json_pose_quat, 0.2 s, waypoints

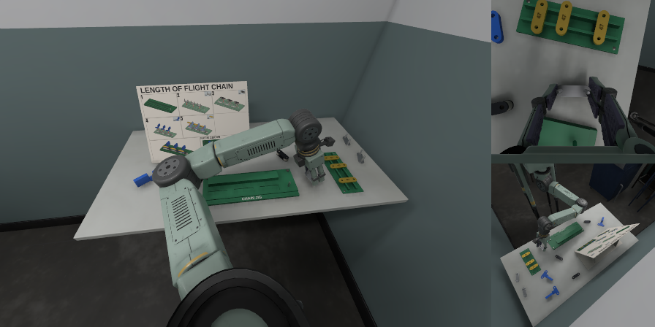R 652 -289 43, 10 -38 -92, -97 -26 0, 54. Base. Camera 237 -7 533, 70 -6 -71, -8 -100 0
{"arm": {"position": [0.652, -0.289, 0.043], "rotation": [0.123, 0.777, -0.597, 0.158], "gripper": 0.054}, "base": [0.000, 0.000, 0.000]}

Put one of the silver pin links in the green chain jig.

{"arm": {"position": [0.649, -0.276, 0.071], "rotation": [0.105, 0.811, -0.554, 0.154], "gripper": 0.045}}
